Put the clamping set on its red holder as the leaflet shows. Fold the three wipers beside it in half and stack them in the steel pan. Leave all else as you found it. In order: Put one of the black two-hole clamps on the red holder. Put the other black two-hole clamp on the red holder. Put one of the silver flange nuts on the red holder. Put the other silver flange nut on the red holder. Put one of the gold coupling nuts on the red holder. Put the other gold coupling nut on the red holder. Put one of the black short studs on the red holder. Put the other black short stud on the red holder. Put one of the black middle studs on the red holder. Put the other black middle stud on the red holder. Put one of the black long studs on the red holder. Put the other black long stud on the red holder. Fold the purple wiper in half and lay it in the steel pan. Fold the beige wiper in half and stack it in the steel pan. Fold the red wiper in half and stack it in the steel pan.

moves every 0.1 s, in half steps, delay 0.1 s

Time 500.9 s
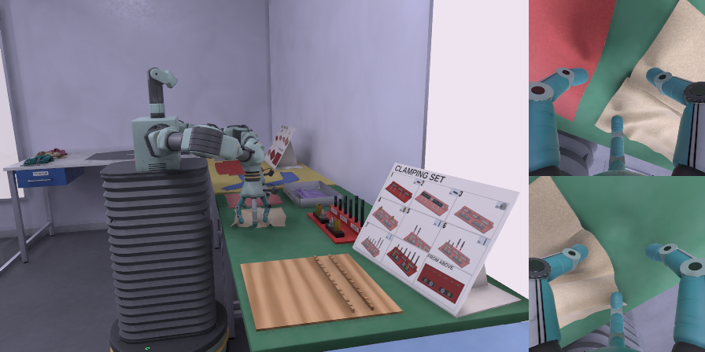C511 R487614595501599488417494444080t500453647i540523647m455525647e454533545 L487614659500599512590505457080t500548647i540477647m456475647e471548721

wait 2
L499498502t500499500i499500500
L500498500t500495499i494503499m505503499
L504498497t500497500i497502500m503501500
L504498497t500496500i496503500m505502500
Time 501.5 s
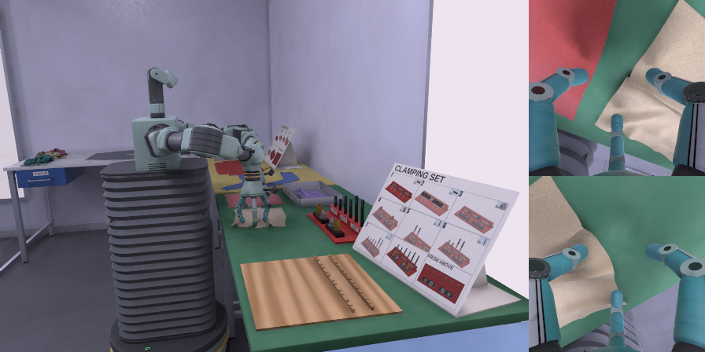C511 R487614595501599488417494444078t500453647i540523647m459524646e454533545 L487614659500599512590505457076t500546647i539477647m460477646e471548720

L505498498t500492499i490506498m510506499
L504498497t500495500i496502500m504502500
L504498497t500499500i500500501m500500501
L504498497t500497500i497502500m503502500
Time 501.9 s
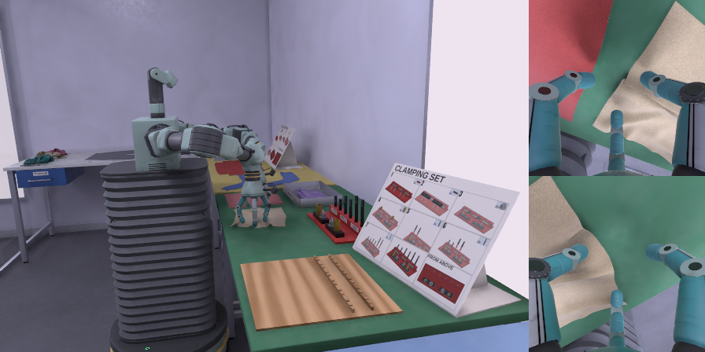C511 R487614595501599488417494444078t500453647i540523647m459524646e454533545 L488614659500599512590506457061t500540646i532482646m467481646e471548720

L504498497t500497500i498501500m502501500
L504498497i496502499m504502499
L504496497t500492499i491505498m509505498
L505496498t500496501i497502501m503502501
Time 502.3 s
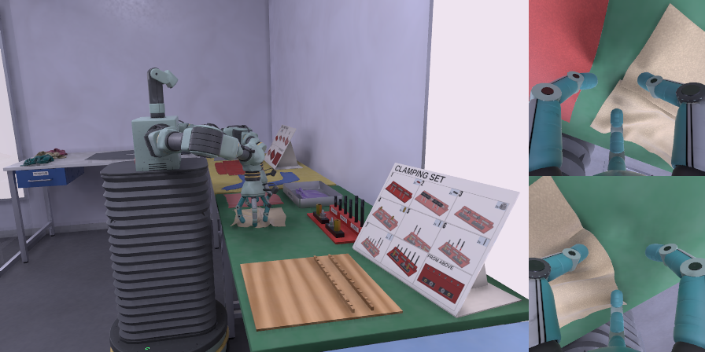C511 R487614595501599488417494444078t500453647i540523647m459524646e454533545 L489614658500599512590506457055t500537646i530483646m469482646e471548718

L505498498t500496500i497501501m502502501
L505498498t500497500i498501501m502501501
L504498497t500495500m504502500
L504498497t500497499i497502499m503502499
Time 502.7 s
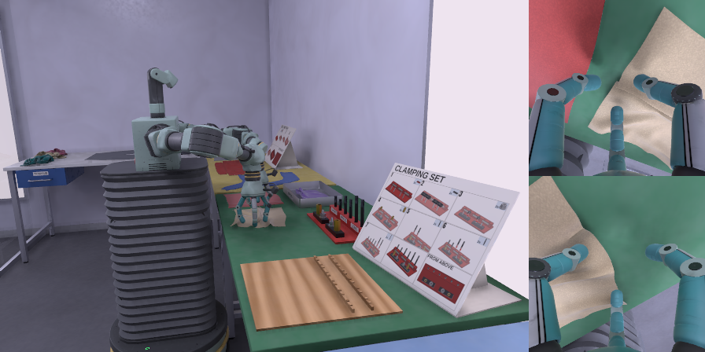C511 R487614595501599488417494444078t500453647i540523647m459524646e454533545 L491614657500599512590506457045t500531646i526485646m473485646e471548718

L501502498t500493498i491505497m509505497
L500506500t500499500i499501500m501501500
L497508501t500496500i496503499m505503499
L497508501t500502502i503498502m498498502
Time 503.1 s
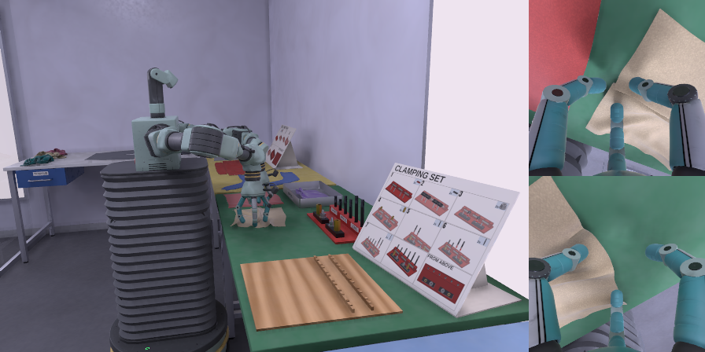C511 R487614595501599488417494444078t500453647i540523647m459524646e454533545 L491614657500599512590506457031t500525645i520489645m480488645e471549717

L497508501t500498499i497502499m503502499
L497508501t500501500i501499501m499499501
L497510501t500501500i502499501m498499501
L497508501
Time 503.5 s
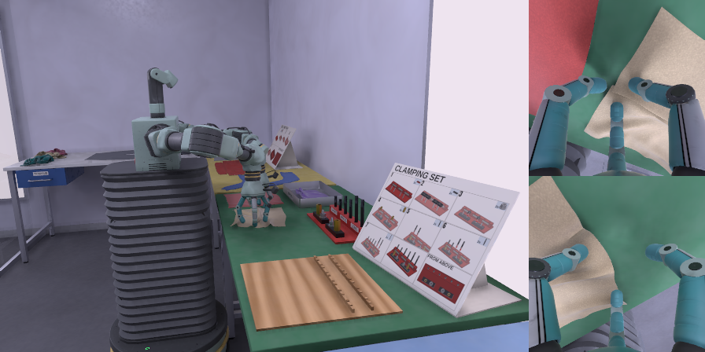C511 R487614595501599488417494444078t500453647i540523647m459524646e454533545 L491616657500599512590506457030t500524645i520489645m480488645e471550717

L497506501t500501501
hold
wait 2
Lt500497499i496502499m503502499
L498500499t500492497i489506496m510506496
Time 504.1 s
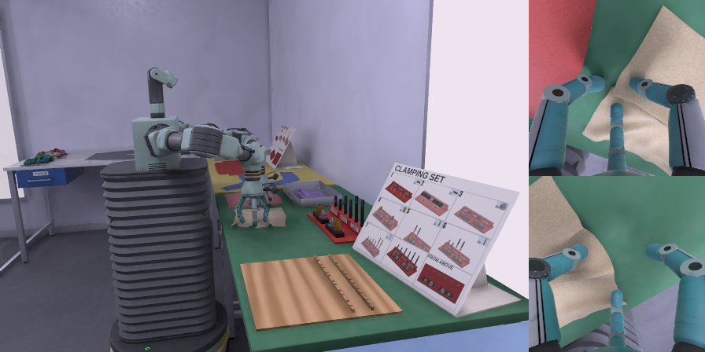C511 R487614595501599488417494444078t500453647i540523647m459524646e454533545 L491618656500599512590505457035t500526646i522487647m478487646e471551716

Lt500487495i483510492m516510492
Lt500487495i484509492m516509492
L500498500t500491497m511507495
L501498498t500494499i494504498m507504498
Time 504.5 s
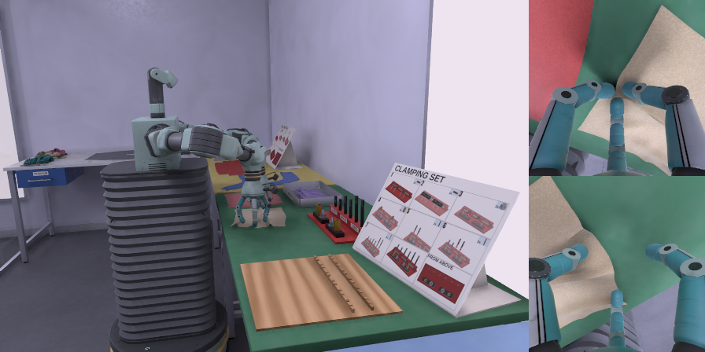C511 R487614595501599488417494444078t500453647i540523647m459524646e454533545 L491618656500599512590505457007t500514642i508495641m491495640e471552716

Lt500495499i493503498
L499498497t500495498i492503497m508504497
Lt500494498i491504496m509504496
L501500498t500494498
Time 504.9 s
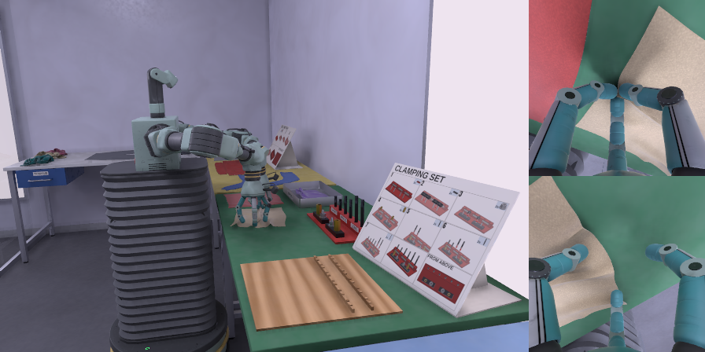C511 R487614595501599488417494444078t500453647i540523647m459524646e454533545 L492618656500599512590506457004t500512643i508496642m491496642e471552715

Lt500494498m509505495
Lt500493497i490505494m510506495
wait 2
Li489506494
Lm510506494
Lt500493497
Lm511506494
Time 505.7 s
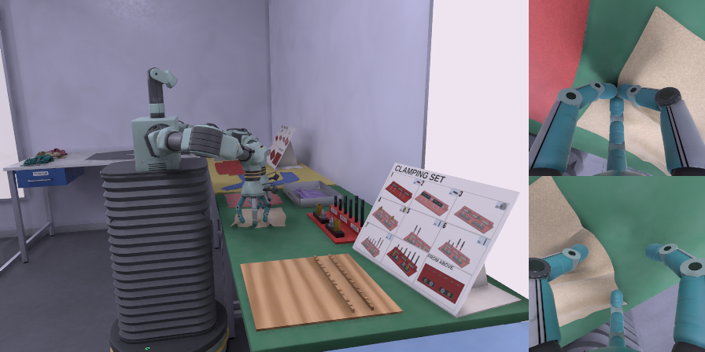C511 R487614595501599488417494444078t500453647i540523647m459524646e454533545 L492618655500599512590506457003t500510644i508496643m492495643e470552715

hold
Lm511507494
Lt500493496i488507493
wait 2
L499496502t500492496
L498492504
L498484504m512507493
L495480504
L495476504
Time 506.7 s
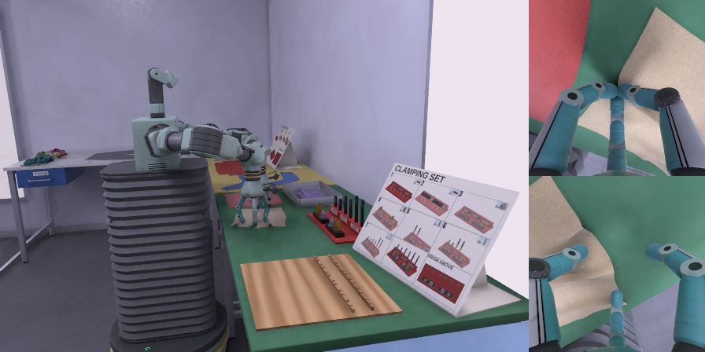C511 R487614595501599488417494444078t500453647i540523647m459524646e454533545 L492617655500599512590506457002t500510644i507497643m492496643e471551715

L495474504
R497496501 L497474505
L498476504
L498480504
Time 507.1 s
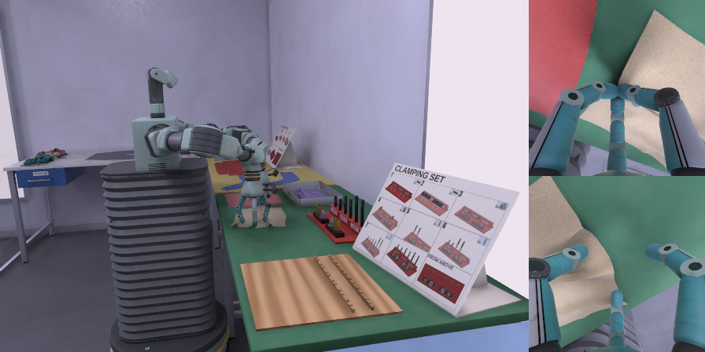C511 R487614595501599488417494444078t500453647i540523647m459524646e454533545 L492613656500599512590505457001t500510644i507497643m492496644e471548716

L496482503
hold
hold
hold
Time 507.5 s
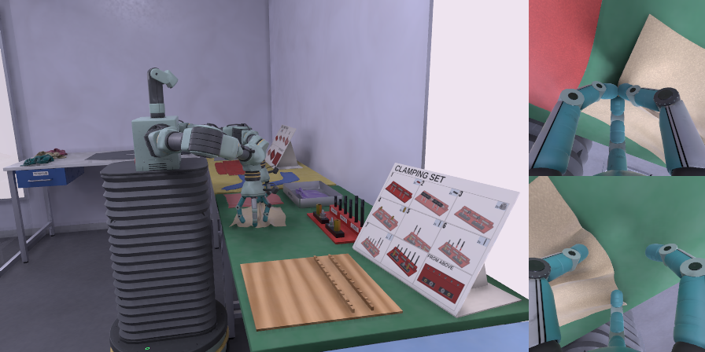C511 R487614595501599488417494444078t500453647i540523647m459524646e454533544 L492611656500599512590505457001t500510644i507497643m492496644e471546716

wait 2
R500498504500504500500t500502500i497498500m503499500
R501500507498508499500t500506499i492496499m507496499
R502500510498512499500t500505500i496498500m504498500
R502500510498514499500i497498500m503498500
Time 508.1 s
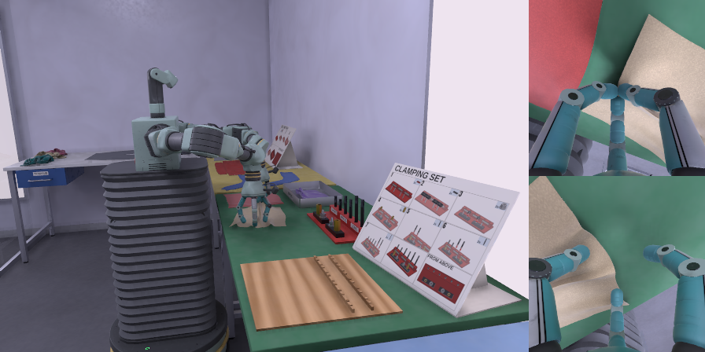C511 R487614596500599488416494447069t500457646i536521646m463522646e454533545 L492611656500599512590505457001t500510644i507497643m492496644e471546716

R502500510500516500500t500508499i491495498m509495499
R500502509500518500500t500501500i499499500m501499500
R498504508t500507499i492495499m508495499
R497506505500508500500t500500501i502501501m499500501
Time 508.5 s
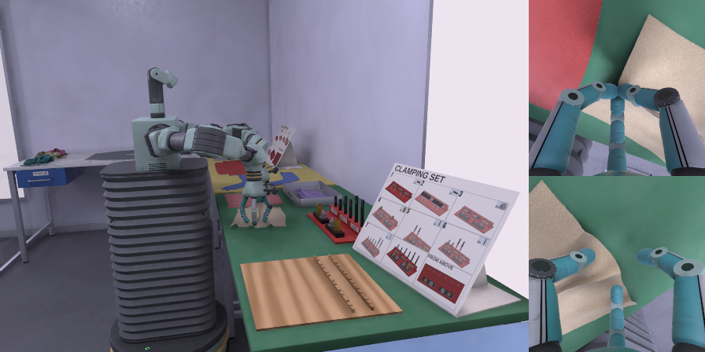C511 R488614597499599488412494454057t500462646i531518646m468519646e456533546 L492611656500599512590505457001t500510644i507497643m492496644e471546716

R498506504
R499506502
R499506502t500499500
R497506501500502500500m499501500
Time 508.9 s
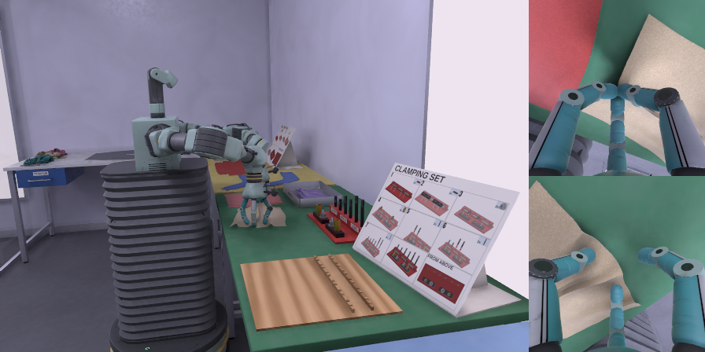C511 R488616598499599488410494457058t500462647i532518647m468518647e457534547 L492611656500599512590505457001t500510644i507497643m492496644e471546716

R496506503
R496504503
R499502502
hold
